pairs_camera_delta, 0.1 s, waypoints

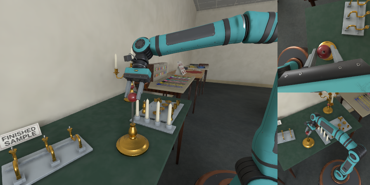R -26 15 539, -21 96 -20, -92 -12 38, 45. Base. Camera 411, 1 -96 -28

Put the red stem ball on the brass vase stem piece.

position x=+0 y=+8 z=+2 grip=-10
